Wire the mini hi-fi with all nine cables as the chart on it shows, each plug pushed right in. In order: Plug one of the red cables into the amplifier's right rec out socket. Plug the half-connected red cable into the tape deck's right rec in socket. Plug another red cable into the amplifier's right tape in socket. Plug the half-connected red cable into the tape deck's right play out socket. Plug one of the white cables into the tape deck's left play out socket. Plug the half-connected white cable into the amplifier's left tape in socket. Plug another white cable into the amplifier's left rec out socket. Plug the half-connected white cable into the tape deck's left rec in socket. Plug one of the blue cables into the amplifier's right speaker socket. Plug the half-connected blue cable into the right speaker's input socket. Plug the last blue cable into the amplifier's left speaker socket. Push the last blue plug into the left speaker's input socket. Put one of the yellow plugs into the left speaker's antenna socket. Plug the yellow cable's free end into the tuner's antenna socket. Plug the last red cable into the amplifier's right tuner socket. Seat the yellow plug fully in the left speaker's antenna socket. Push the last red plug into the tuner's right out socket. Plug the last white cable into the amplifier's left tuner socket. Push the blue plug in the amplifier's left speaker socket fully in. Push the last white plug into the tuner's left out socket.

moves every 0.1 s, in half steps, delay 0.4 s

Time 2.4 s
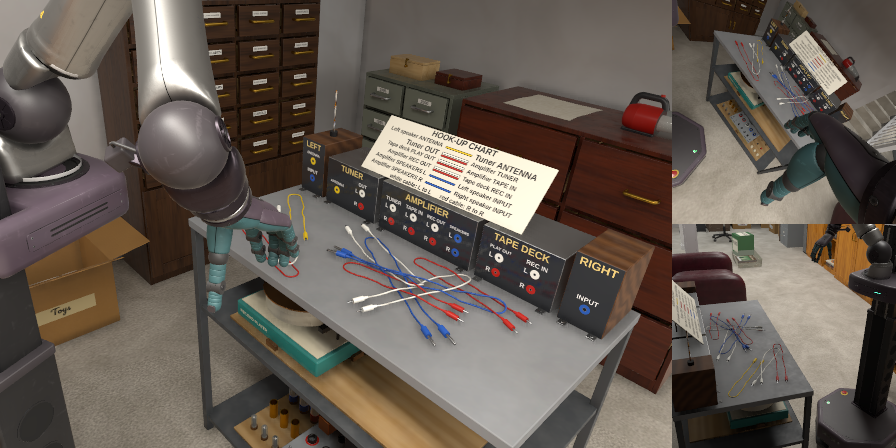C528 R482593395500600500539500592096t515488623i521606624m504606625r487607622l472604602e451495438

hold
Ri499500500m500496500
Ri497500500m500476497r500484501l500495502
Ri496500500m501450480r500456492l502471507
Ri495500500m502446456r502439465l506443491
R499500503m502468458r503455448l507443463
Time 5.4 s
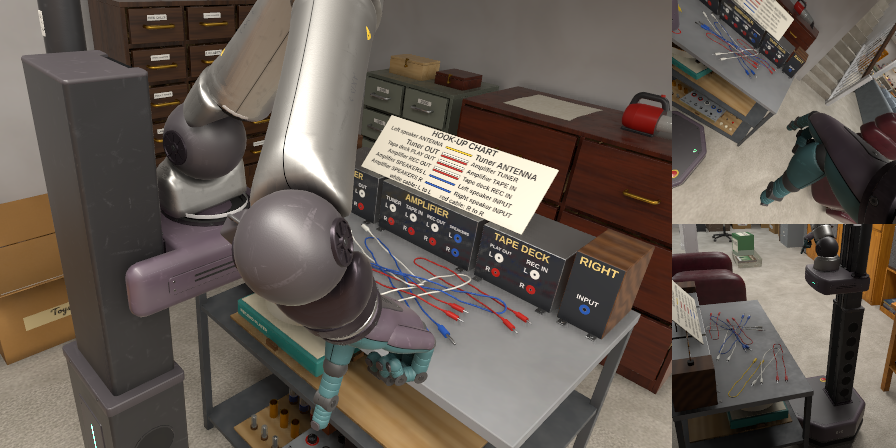C528 R519596354500600500573500568072t515488623i515605624m506544574r490540567l479539560e507498407

hold
hold
hold
hold
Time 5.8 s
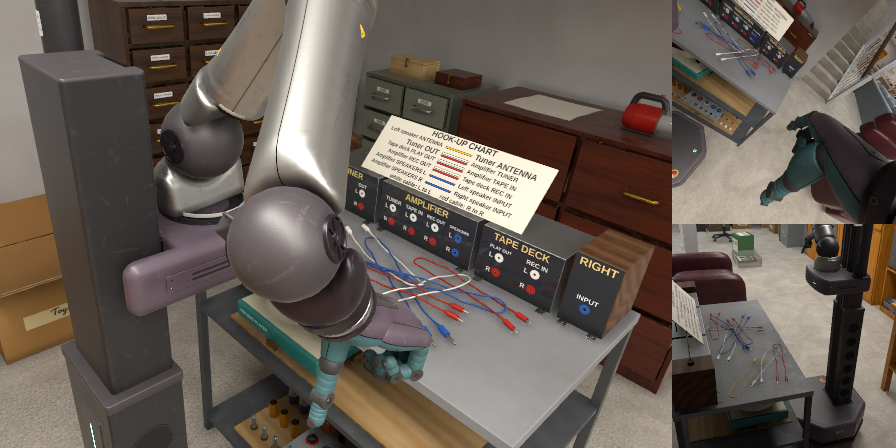C528 R518595355500600500573500569072t515488623i515605624m506544574r490540567l479539560e507498407

hold
hold
hold
hold
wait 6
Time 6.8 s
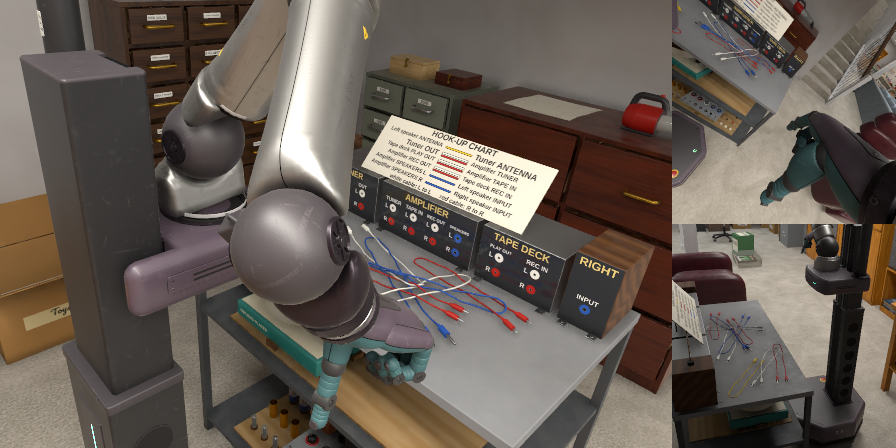C528 R518596355500600500573500569072t515488623i515605624m506544574r490540567l479539560e507498407

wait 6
R503500503
R509502505499498499500
R516506509499494499500
R524508512497492497500
R534512516496490496500e519508512
R543516521494486495500e525510515
R552520527496484493500e529512519
R560522532494480492500e530512523
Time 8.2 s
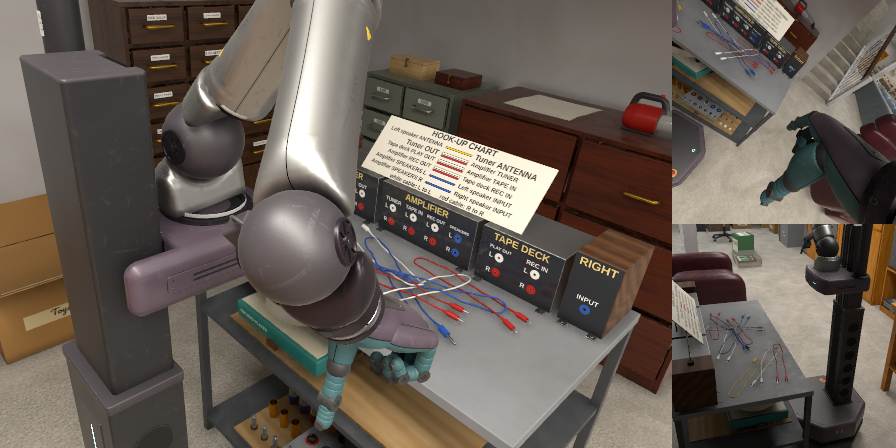C528 R520596355500600500572500570072t515488623i515605624m506544574r490540567l479539560e508498407

R568526539493478490500e533514529
R575528546491476489500e536514534
R581530554491474489500e539516540
R585534561490472488500e542518545
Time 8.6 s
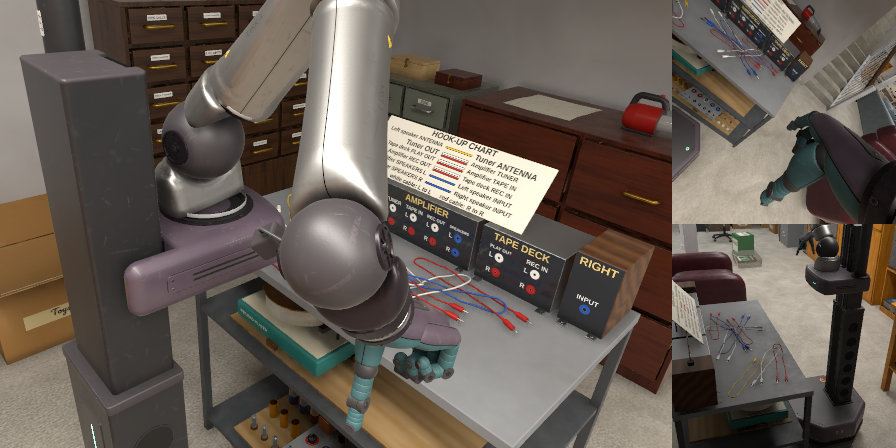C528 R526598358503600497567500574072t515488623i515605624m506544574r490540567l479539560e511500409

R590538568490470488500e543520551
R594540578488468486500e544522558
R595542589488464486500e544524564
R596544599487462485500e543526574
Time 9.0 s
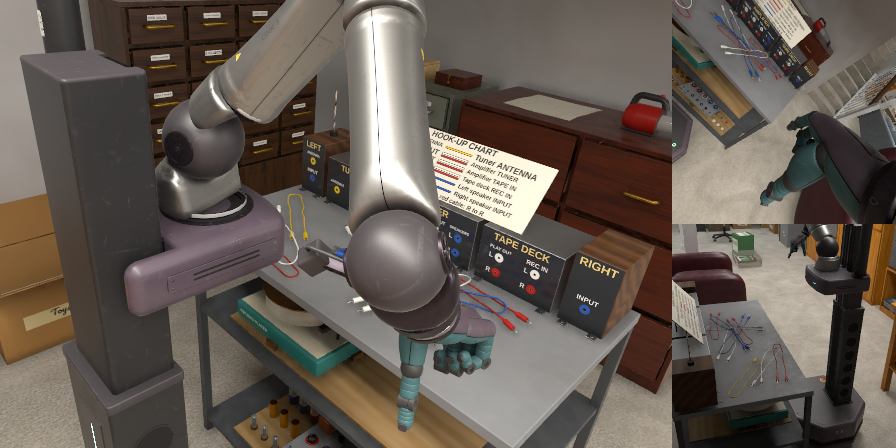C528 R538603364509599494557500582072t515488623i515605624m506544574r490540567l479539560e516502414

R594548610487460485500e541528579
R593550620487460482500e538530588
R590552632487458482500e535532594
R585554643485458481500e532534604
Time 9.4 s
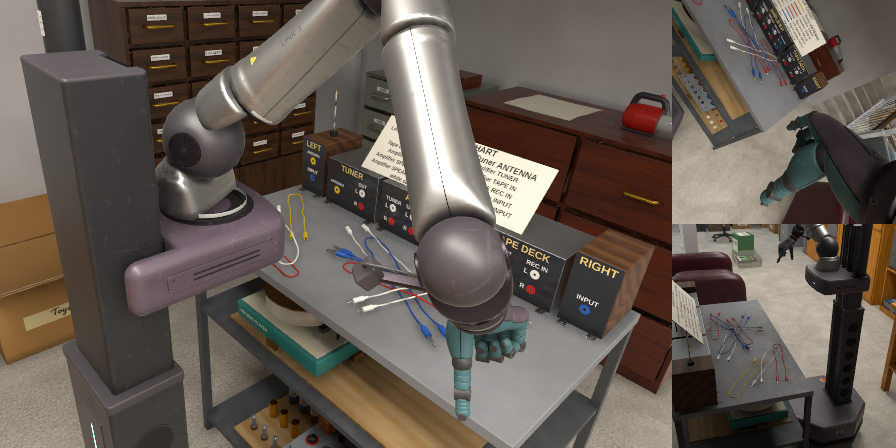C528 R555610377518598490540502592072t515488623i515605624m506544574r490540567l479539560e523505423

R584558656487456479500e528538611
R586560677491460475500e521542618
R595558699500466470500e516550620
R600552709513480466500e512554610
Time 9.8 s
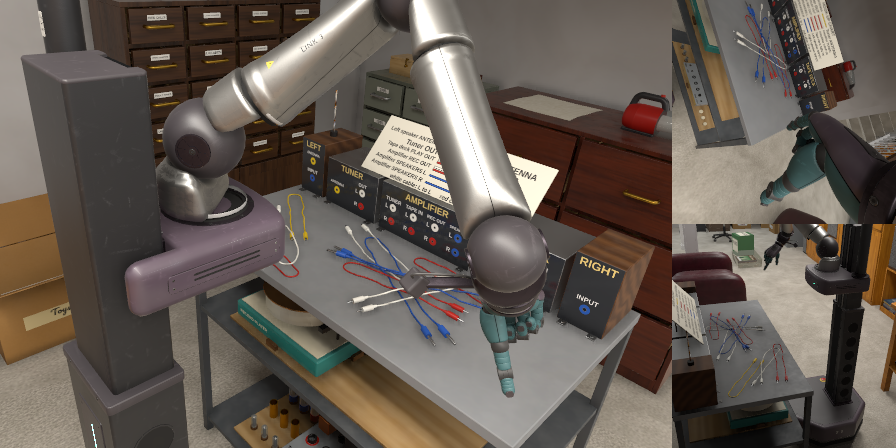C528 R570618396529595488519507598072t515488623i515605624m506544574r490540567l479539560e530510436

R601540702527498465500e511556590
R599524681541514468500e512554566
R598508658553526470500e514552546
R596494637560536471500e515550531
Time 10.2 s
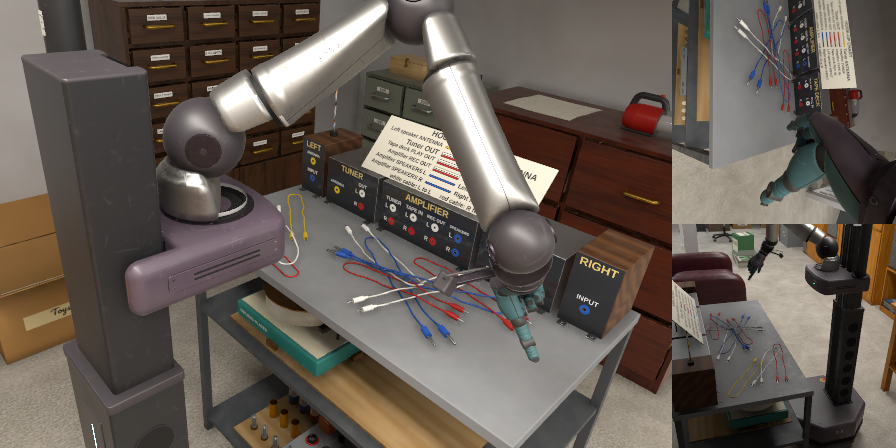C528 R586627424544590492499509600072t515488623i515605624m506544574r490540567l479539560e534517454

R594484616567542472500e516550521
R589476598571544474500e516550515
R585470579574546476500e517552511
R578468563576548478500e516554512
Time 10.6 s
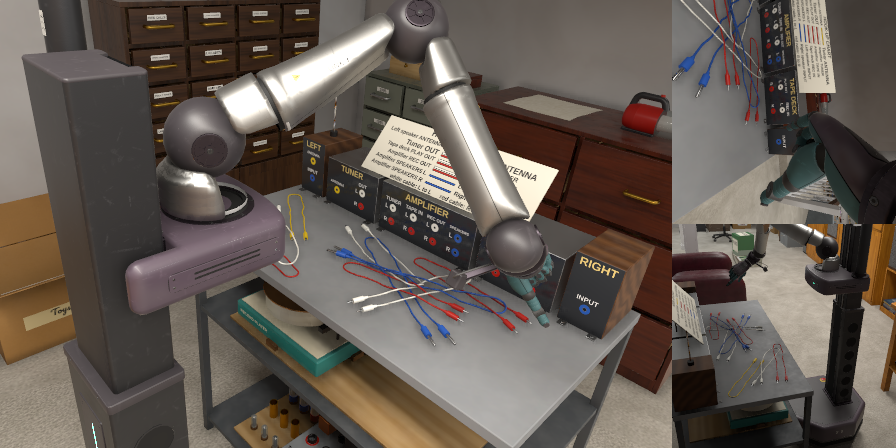C528 R603631454558581507505488599072t515488623i515605624m506544574r490540567l479539560e536525467

R574468544577552479500e516554509
R563470526577554479500e514554511
R553476508577556479500e512552511
R542484490576556481500e512558511
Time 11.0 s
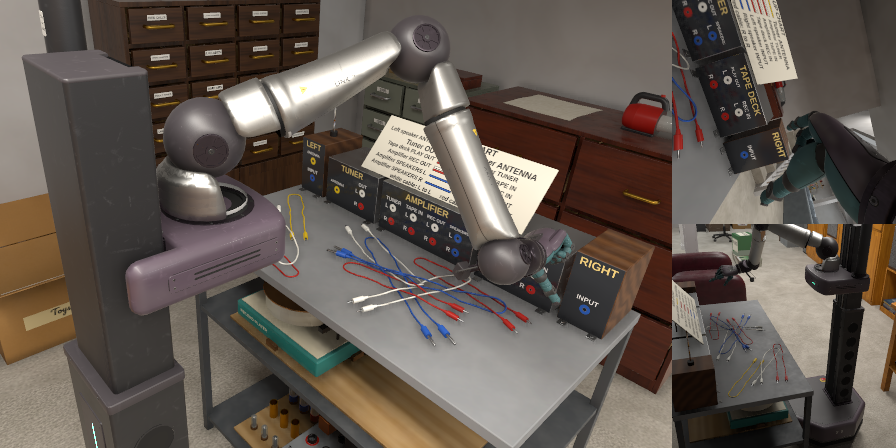C528 R618628471571568519523451584072t515488623i515605624m506544574r490540567l479539560e538533470

R530494474574558482500e510558510
R517504458573560484500e507556513
R504514446570562484500e506554511
R491524437567564484500e506554508
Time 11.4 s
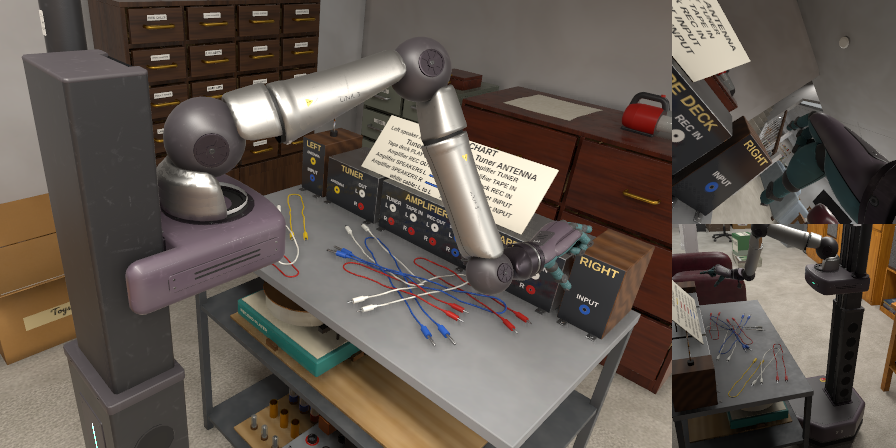C528 R628623476583551522536420548072t515488623i515605624m506544574r490540567l479539560e540541472

R481530430565566484500e503548508
R471536426560568485500e500544511
R465538426558570488500e500536508
R458540431556570490500e500530506
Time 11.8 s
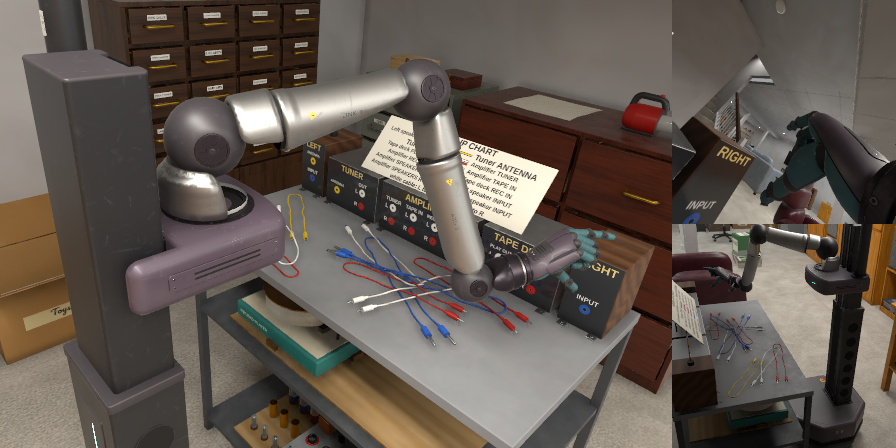C528 R632623469593536510536407501072t515488623i515605624m506544574r490540567l479539560e542550474

R457536438555570491500e499520507
R454536446555570494500e497512509
R455534460554568495500e496502507
R455536475555564500500e496498510
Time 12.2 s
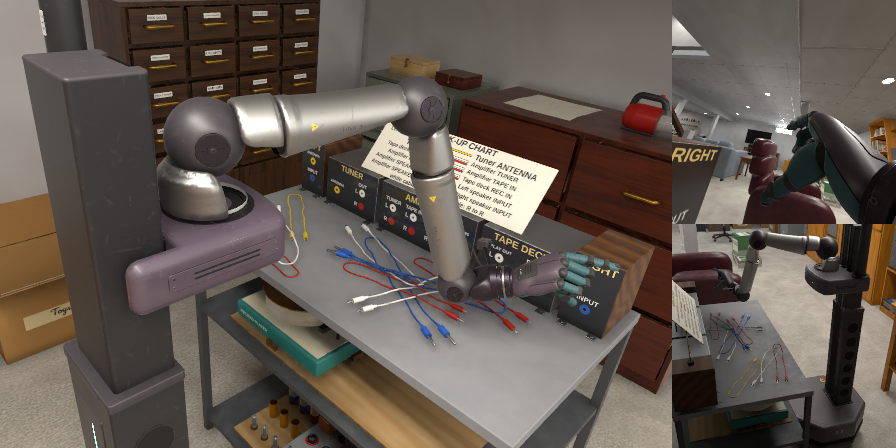C528 R628629457595530487522411459072t515488623i515605624m506544574r490540567l479539560e542557475

R457536490555562503500e499494504
R459536503557558504500e499490504
R461538518557554504500e497488503
R461538532558548505500e497488509
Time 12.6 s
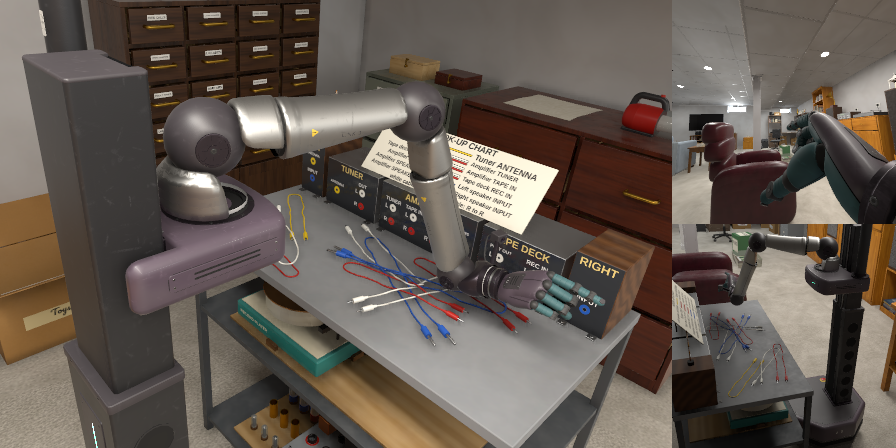C528 R621635449586534462499428431072t515488623i515605624m506544574r490540567l479539560e542559477

R463538545557544507500e496486507
R465538555557542507500e496486504
R465534563554538507500e496486504
R468532572554534507500e496486504
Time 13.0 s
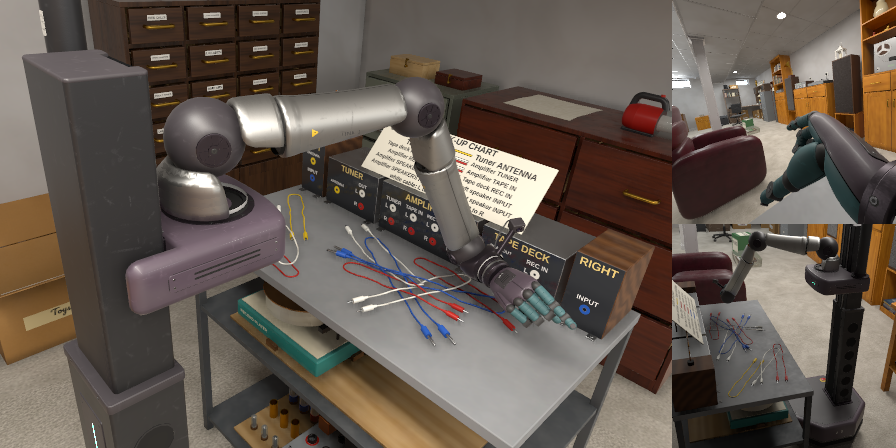C528 R614642449572549450475451416072t515488623i515605624m506544574r490540567l479539560e541558478

R471528574551530507500e496488507
R474524577548528507500e499492501
R477518577545524507500e499490501
R480514577543522507500e497492503
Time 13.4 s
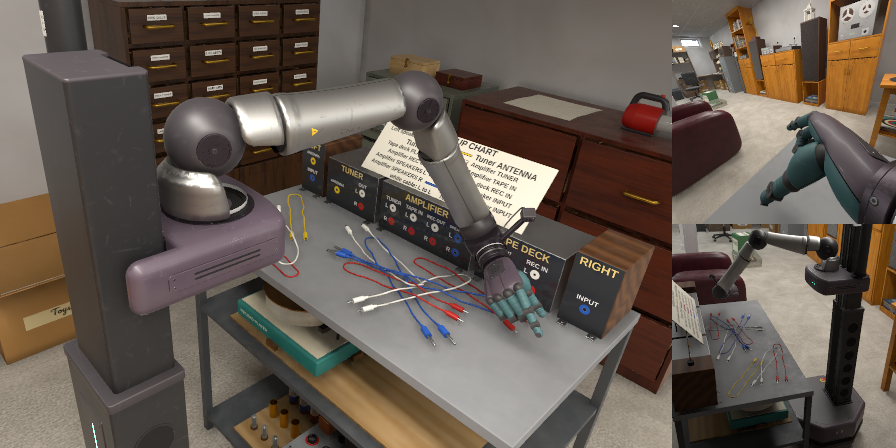C528 R608649458559566453457476413072t515488623i515605624m506544574r490540567l479539560e540555479

R481510573540520507500e497492503
R484506570536518506500e497494503
R485504563531514505500e499494501
R488502557528512505500e499494499
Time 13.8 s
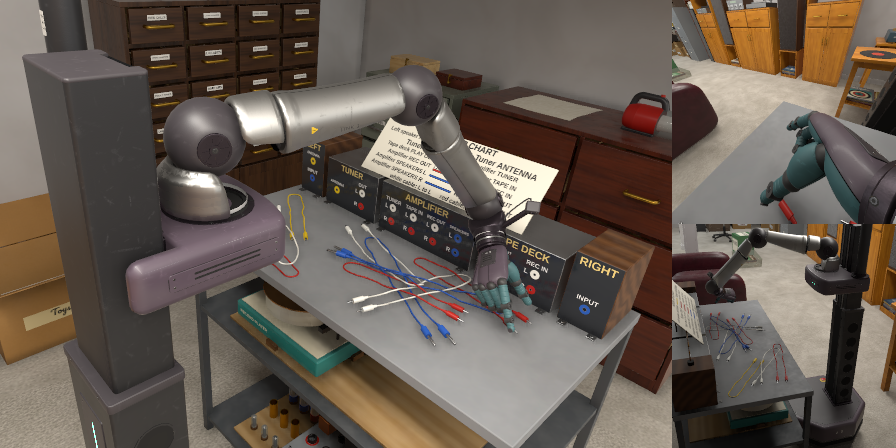C528 R604653470550579464444497417072t515488623i515605624m506544574r490540567l479539560e540553479

R490500548524510503500e499496501
R493498540520508502500e499498504
R494498530514506502500
R494498521511504502500
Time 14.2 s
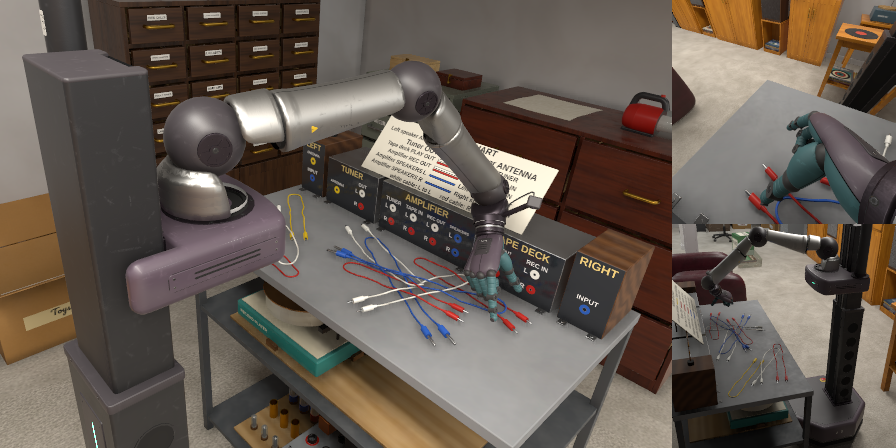C528 R601655482544586476437511423072t515488623i515605624m506544574r490540567l479539560e539552480

R496498513
hold
hold
hold
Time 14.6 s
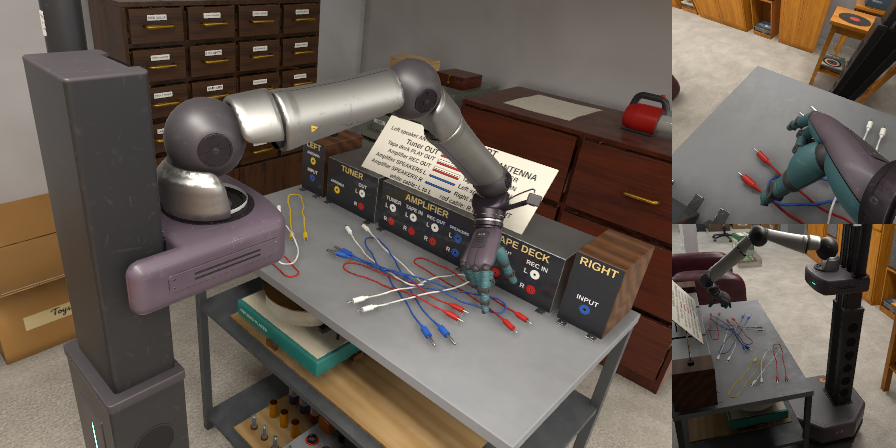C528 R600655489542589483433517428072t515488623i515605624m506544574r490540567l479539560e539551480

hold
hold
hold
R497498497
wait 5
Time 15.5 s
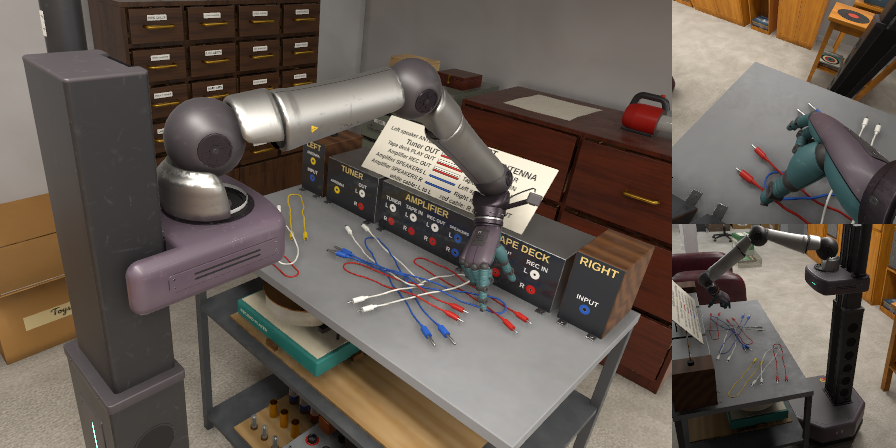C528 R600655490541590485433519429072t515488623i515605624m506544574r490540567l479539560e539551480

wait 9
R501502496t500509502i500485502
R504508493t500512501i500483498
R505512491t500513500i500486495
R507514490t500509497i501487483
R507516490t500509492i501489485
R507516490t500512484i501490490
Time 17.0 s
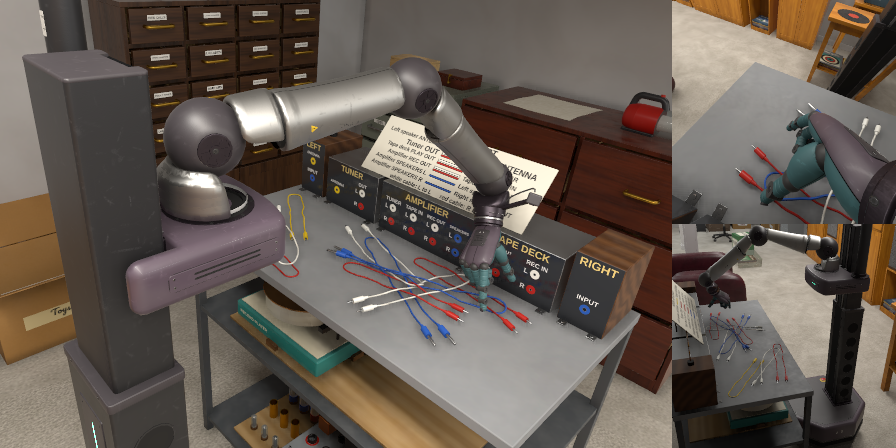C528 R600655490541590485433519429067t515490624i515601625m506544574r490540567l479539560e539550480

R508516491t500510486i501490498
R508514491t501511491i501495500
R508516491t501511496i500495500
R507516490t501510499i500497500
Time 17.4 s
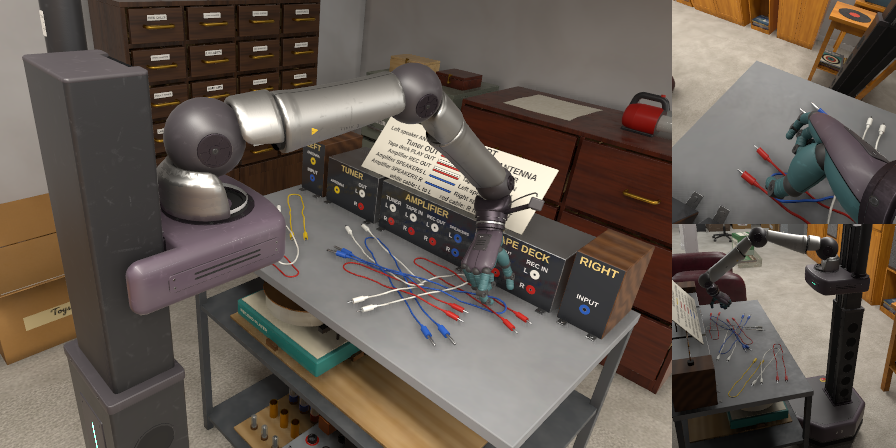C528 R601657489541590485432519429042t515504623i516580613m506544574r490540567l479539560e540553479

R508516491t500500499i501496499r500500499l500500499
R507516490t500508497i502488495m500500497r500500497l500500498
R507516490t500501500i500499500m501500500r500501500l500501500
R508514491t501502501m500500501l500500501
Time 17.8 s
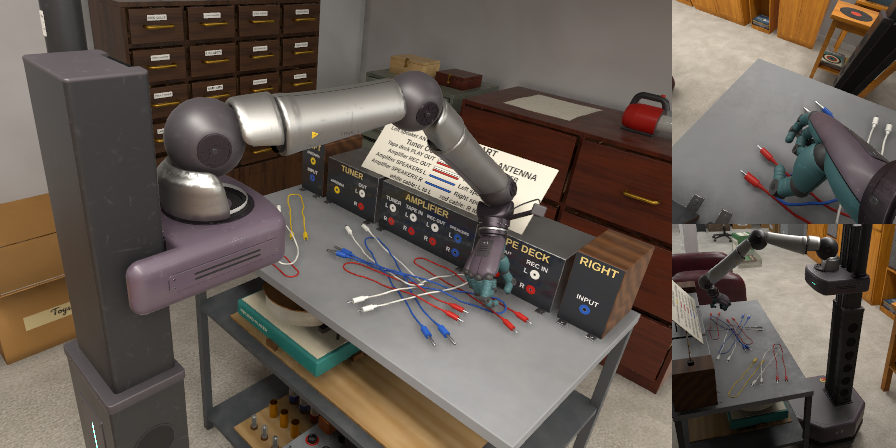C528 R602660487541590485432519429021t516521607i517570608m506544574r490540567l479539560e540556479

R508514491r500500501l500500501
R508514491500498497500
R507516490
R507516490
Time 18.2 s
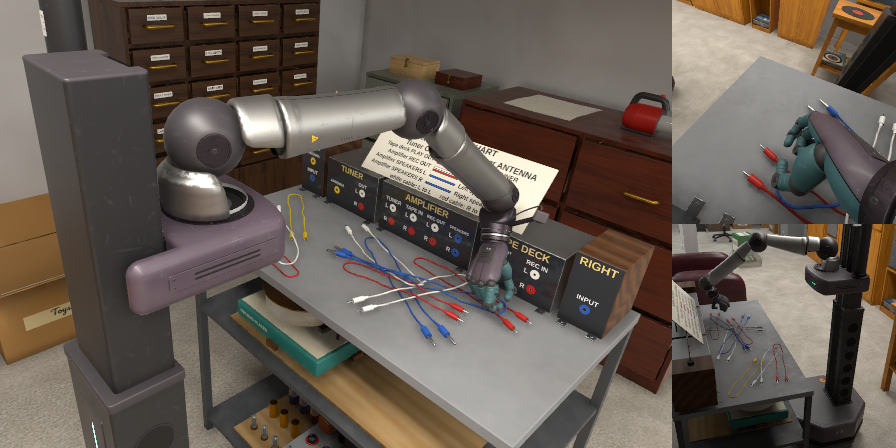C528 R604663486541590485432519429009t517528605i518562605m506543573r490540565l479539559e541559478

R504522493
R501530496
R500534497
R499534499
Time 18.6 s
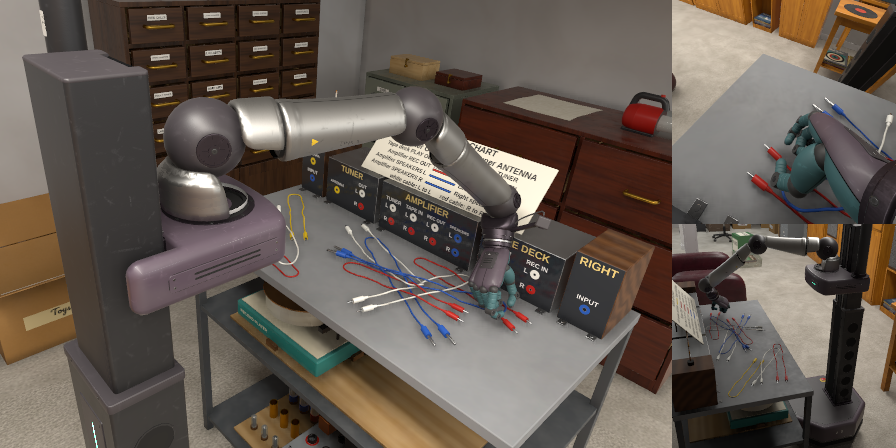C528 R605665485542590485433519428013t517527607i517566608m506543574r490540566l479539560e541562478

R499530499
R499522499
R497514500
hold
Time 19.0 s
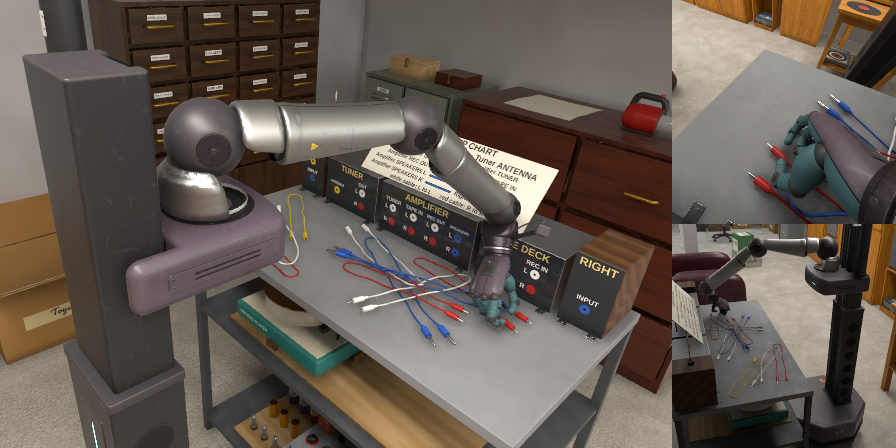C528 R606669484542589485433519428013t517527607i517566608m506543574r490540566l479539560e541566478

hold
Ri499502502
hold
hold
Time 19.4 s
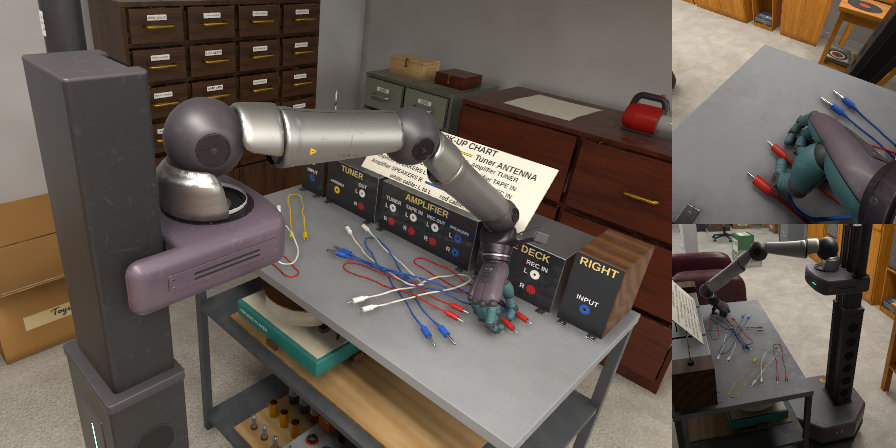C528 R606673484542589484433519428012t517527607i518566607m506543574r490540566l479539560e541570478

R499508499499500504500t500505500i500497502
R500508500495500506500i500497501
R500508500492500509500i500496501
R500506500492500509500t500502499i500496501
R497506500t500502499
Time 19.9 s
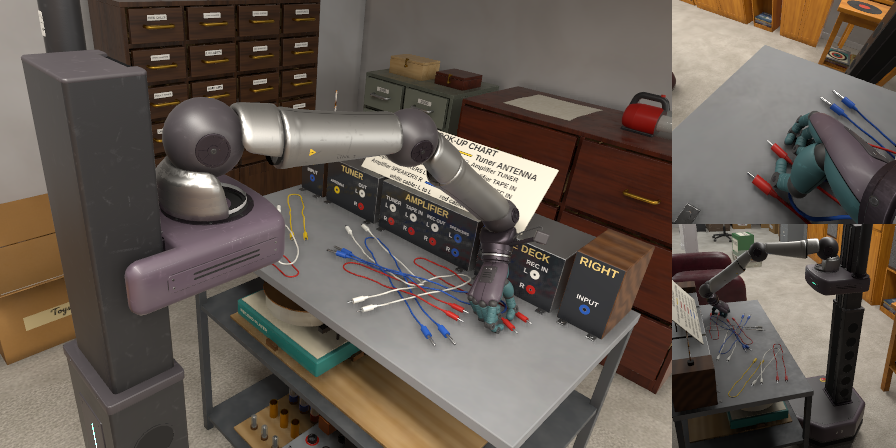C528 R606673484542589484433519428012t517527607i518566607m506543574r490540566l479539560e541571478

R497504500497500503500t500498500i500497501
Rt500498500i500501501
Rt501505497i501496498m500500499r500500499l500500499
Rt501513494i502490495m500500497r500500497l501500497
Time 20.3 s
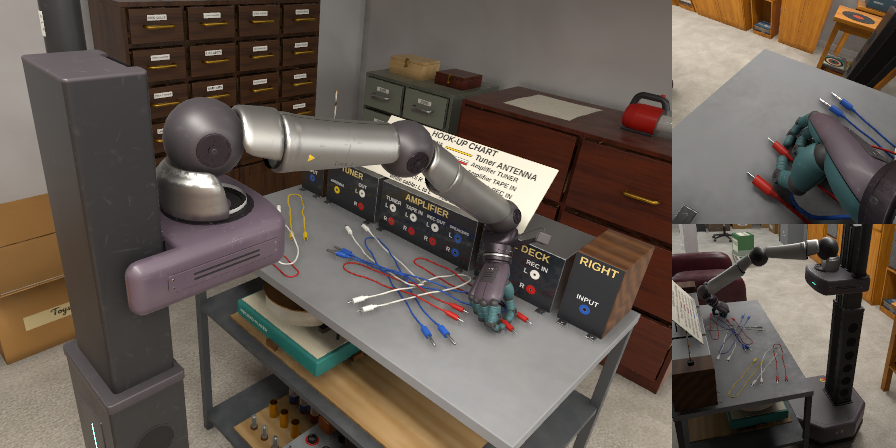C528 R606674484538590481432513427005t518532607i518561607m506543574r490540566l479539560e540578479

Rt502517492i503486493
Rt502513494m500500497r500500497l501500497
Rt502514494i503486493m500500497r500500497
R499496499i503486492m500500497r500500497l500500498
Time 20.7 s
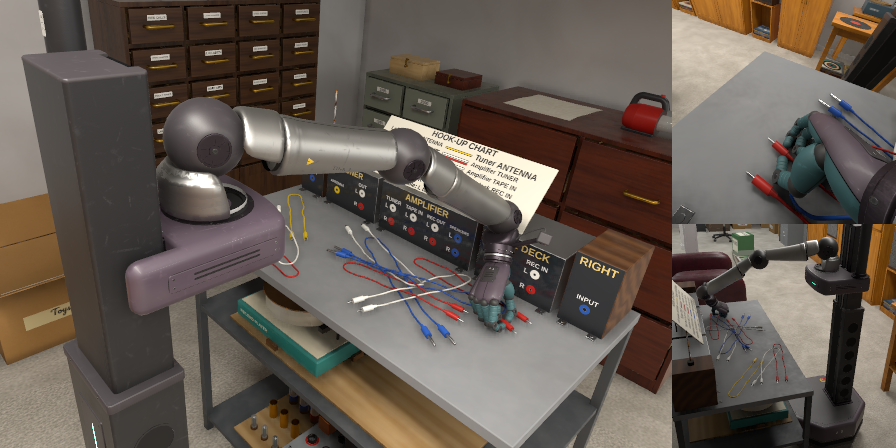C528 R606674484536591479432510427004t518532606i519559606m506543574r490540566l479539560e539580479

R499492499m500500497r500500497l500500498
R499484499t502514492m500500497r500500497l500501498
R496474502500498500500t501509495i502489493m500500497l500501498
R489456509500492500500t501505498i501493496m500500497r500501497l500501498
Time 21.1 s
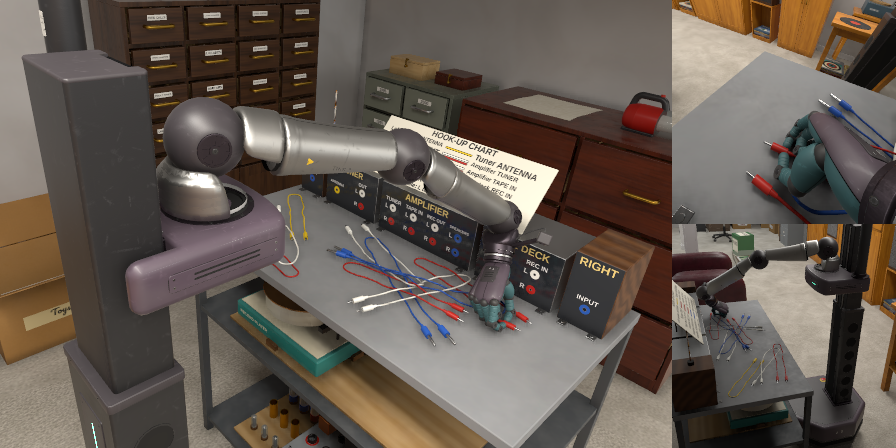C528 R606674484536591479432510427000t518536605i519557606m506543570r490540562l479539556e539580479

R481438520500484503500t501504498m500500497l500501498
R462426541500466503500i501494496m500501498
R444424560500450506500t501507497i502492495r499502499l500501499e478360535
R427434577500438508500t501506497i502493496m500501499e462366546
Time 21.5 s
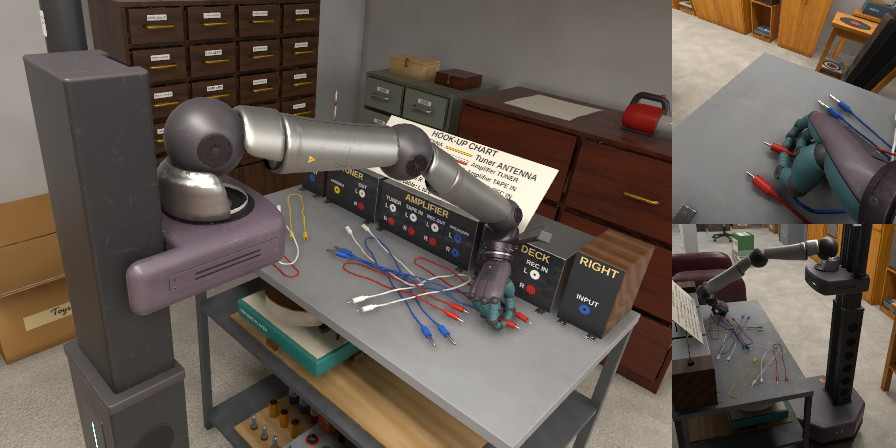C528 R606673484537591479432511427000t517537605i519557607m506544567r491540559l479540553e540577479

R421444585499430510500t501507497i502492496
R416460589496428510500t501509496i501491494r500501500
R417470592496426510500t502510495i501489493
R417480592495424509500t502512494i502488492
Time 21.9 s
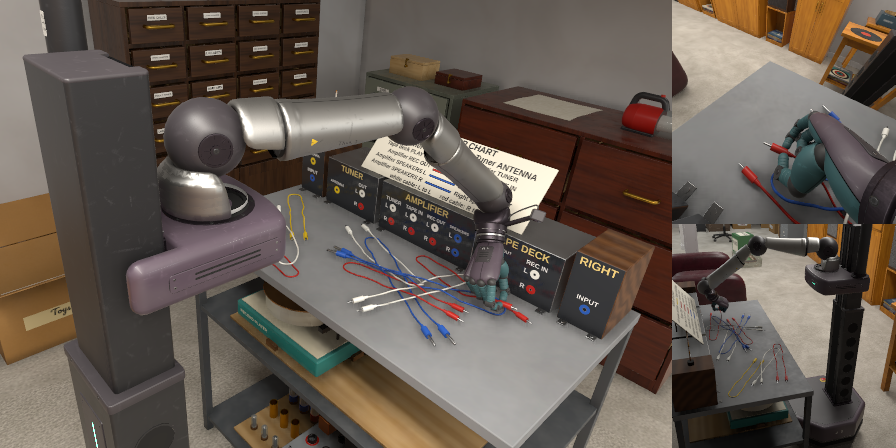C528 R603664488538591483441510420000t518535606i519557607m506544563r491541556l478541551e539559482

R417488592495424509500t502514493i503487491
R417498592495424509500i503486491
R418506593493424507500t502515492i503485490
R421514596493424507500t502511495i502488493e449488551
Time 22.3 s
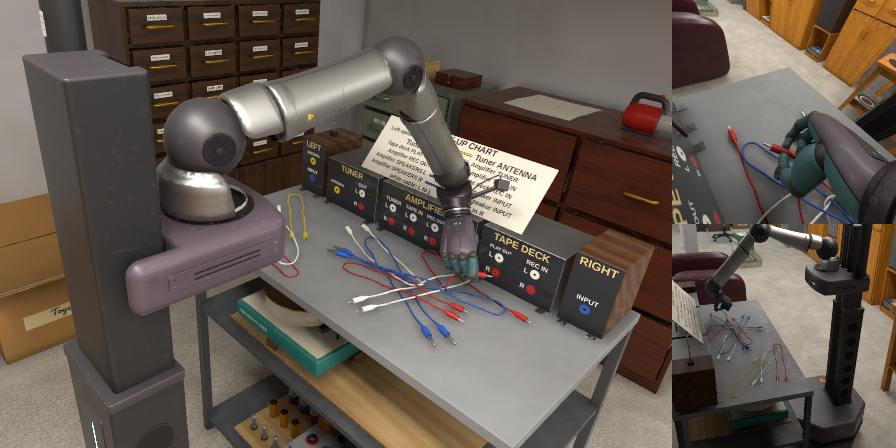C528 R589655504536593498479507402000t517536605i519556607m506545562r490543556l478542551e532542489

R425522597493426504500t501506498i501492496r500501499
R438532598493430504500t502506498
R453540596493438504500
R477546588494452503500
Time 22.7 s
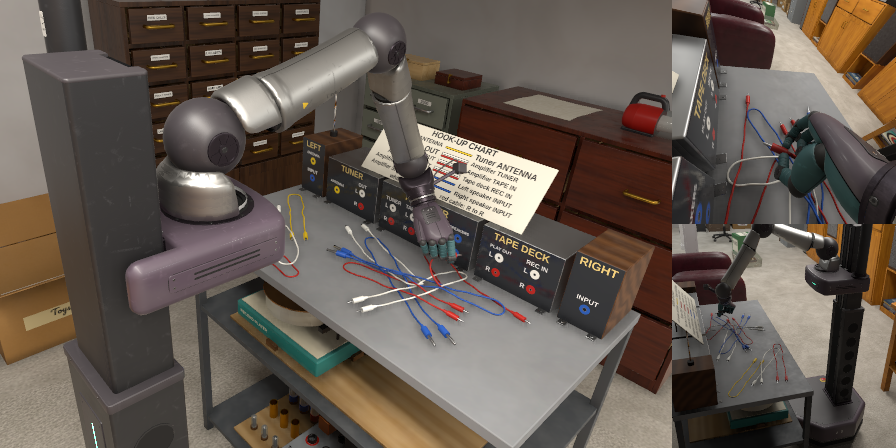C528 R578654518531595508515504401000t517536605i519557607m506545562r490543556l478542551e524535496

R498546575496466502500
R509538552500480500500
R514526532500490500500
R510514515
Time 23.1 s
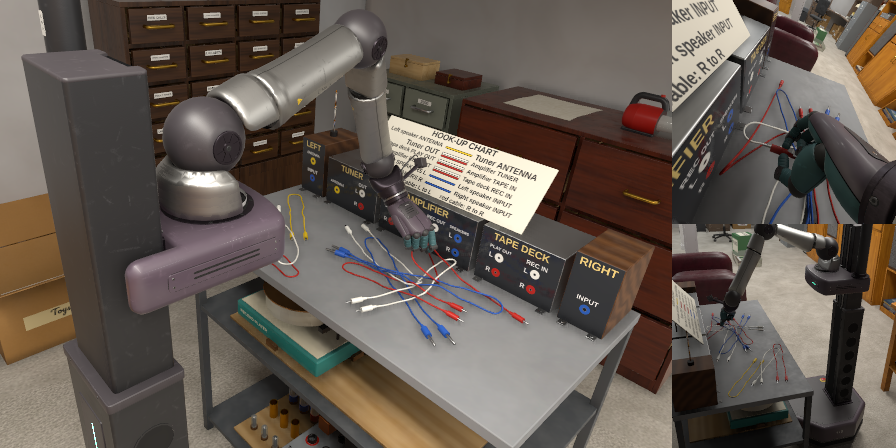C528 R565659536522596516556501417000t517535606i519556607m506545562r490543555l478542551e517537504

hold
hold
hold
hold
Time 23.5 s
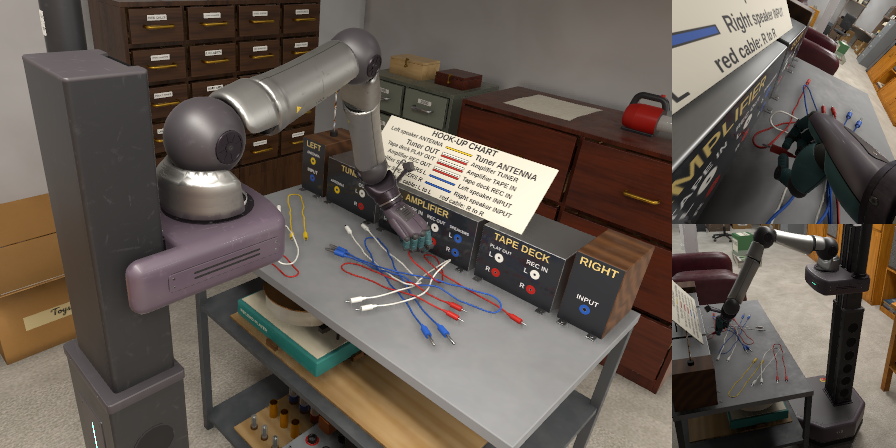C528 R566665546519597517568500427000t517535606i519556607m506545562r490543555l478542551e516545507

hold
R507498501504500496500
R513498507508502491500
R519498509511502488500
R520500511512504487500
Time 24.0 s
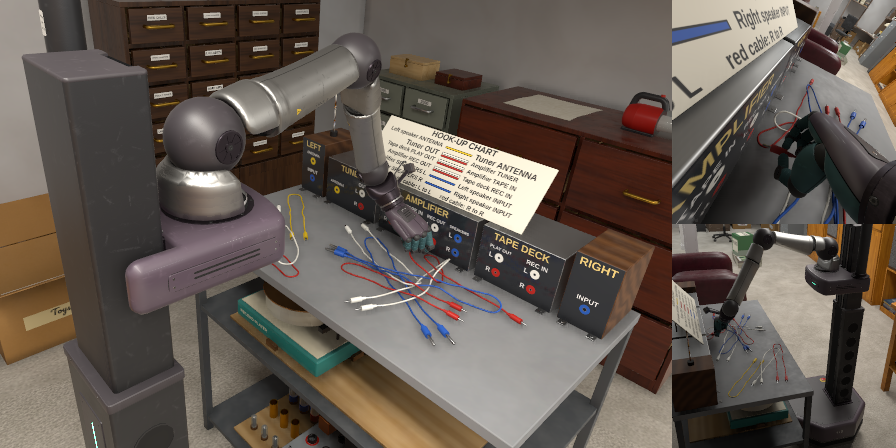C528 R566666547519597517568500427000t517535606i519556607m506545562r490543555l478542551e516546508

R520498511
R519498512
R516498512
R514498511
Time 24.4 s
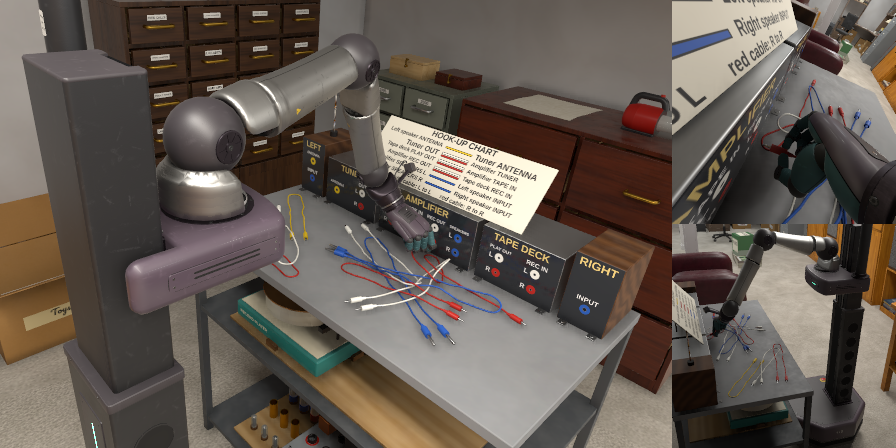C528 R568666548523595521568500427000t517535606i519556607m506545562r490543555l478542551e515547508

R510498507
hold
R504498501t502508497i502491494
Rt502509496i502490493
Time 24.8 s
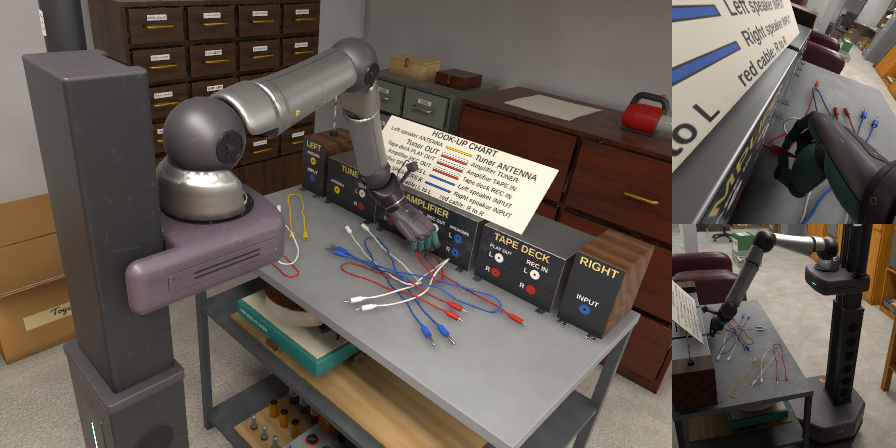C528 R571666550527594523567499426000t517535606i519556607m506545562r490543555l478542551e515548509

Rt503511495i503488492
Rt503513494i503487491
Rt503514493i503486490
Rt503513494i503487491
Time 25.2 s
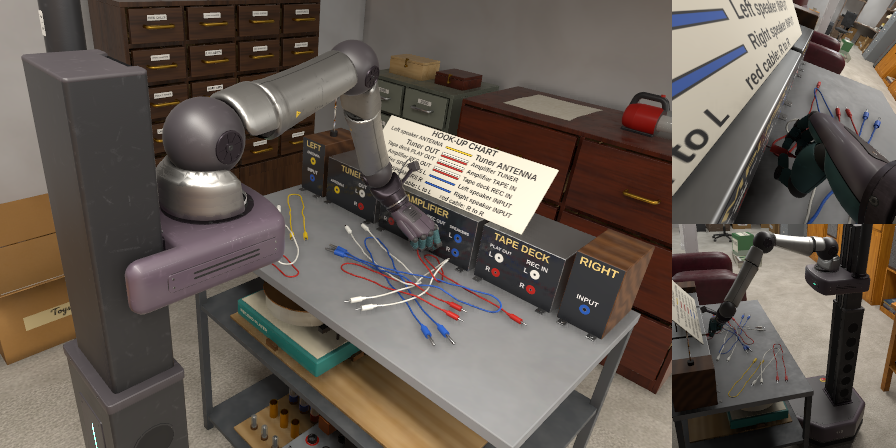C528 R572666552527594523567499426000t517535606i519556607m506545562r490543555l478542551e516549509

Rt503515492i503485489
R503498503t503519489i504482486
R509496508t503516492i503484488
R512496514t503518490i504482486
R513494515t504520489i505480485
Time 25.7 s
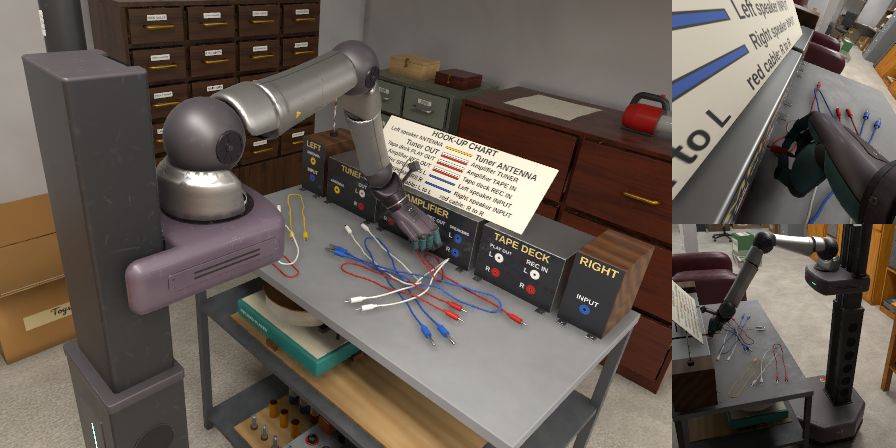C528 R573666552527593523567499426000t517536606i519556607m506545562r490543555l478542551e516550509

R515494517t505521488i505480484
R513494515t505520488
R512494511
hold
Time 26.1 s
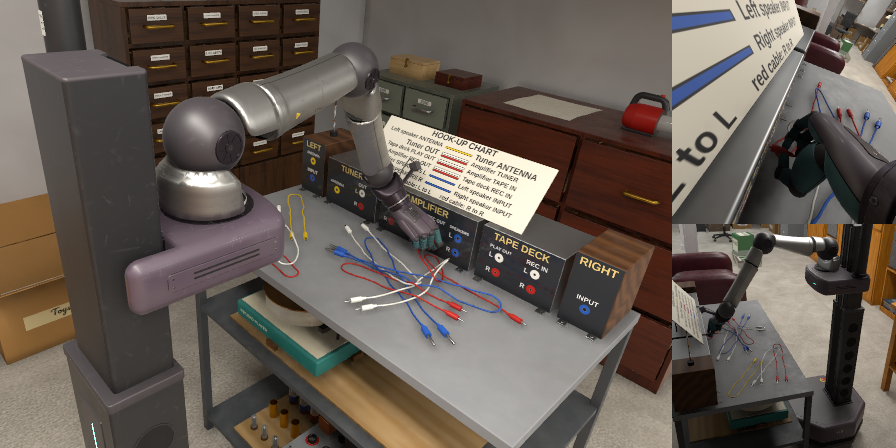C528 R573666552527594523567499426000t517536606i519556607m506545562r490543555l478542551e516551509

hold
Rt505521486i505480486
hold
hold
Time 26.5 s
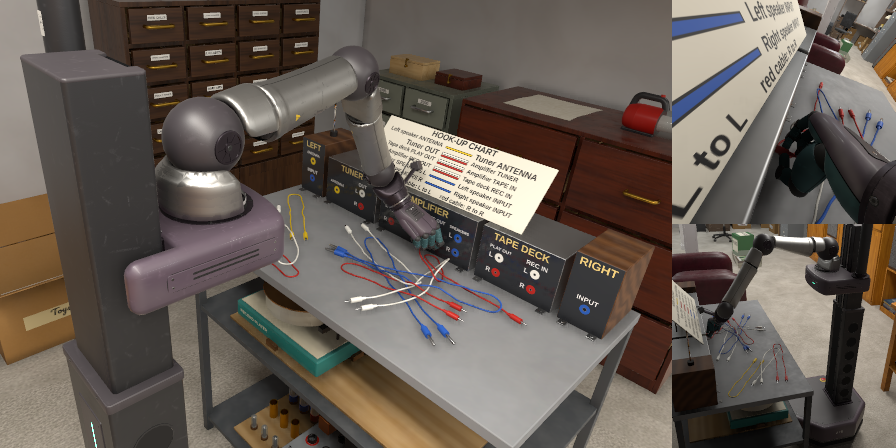C528 R574667553526594523567499425000t516537606i519557608m506545562r490543555l478542551e516552509

R503496503t503513493i503487492
R500498497t501502499i501497499
Rt500498500i500501500
R498500496t500496501i499504500
Rt500496502
R496500493
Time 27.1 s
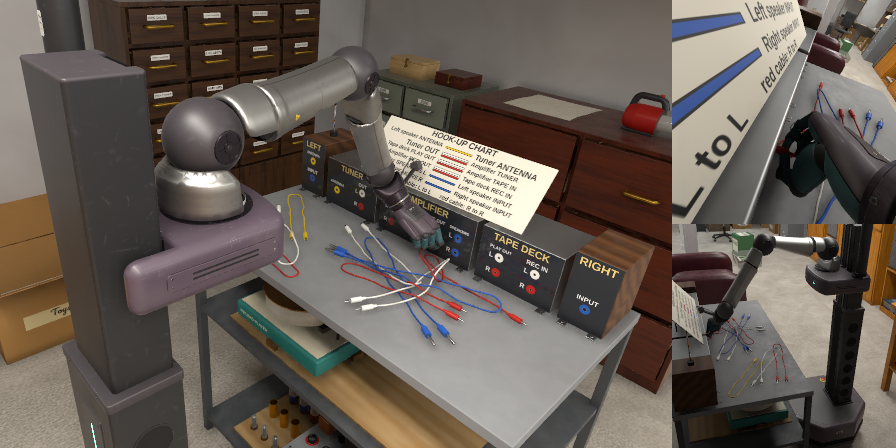C528 R574666553527594523567499425000t515537606i518557608m506545562r490543555l478542551e516552509

R485496483495498506500t501499499i500502500m500499503r500499502l500499501
R478494474490494510500t502500499m500499507r500496504l501497503
R479496475490494510500t502500499m500499508r500499505l501498505
R485496483t501499500i500501500m500500506r500499503
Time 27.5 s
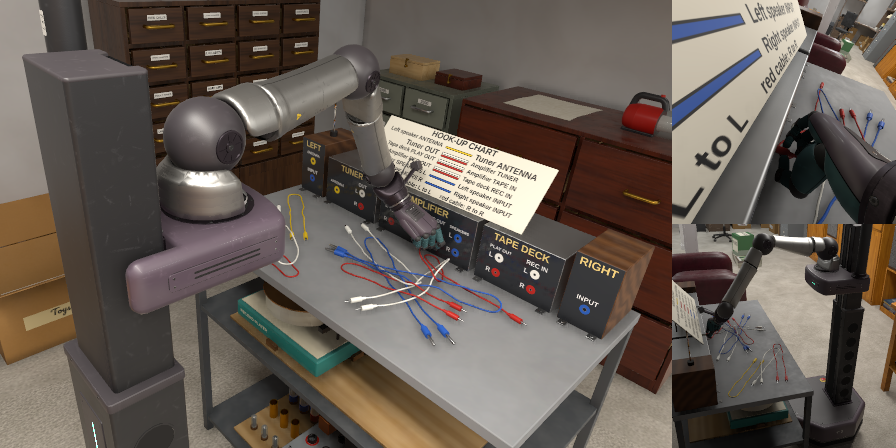C528 R574667554527593523567499426005t515533607i518560608m506545562r490543555l478542551e516552509

Rm500500505r499501504l500500502
Rm500500502r500500504l500500502
R500498497m500500502
Rr500500502l500500502
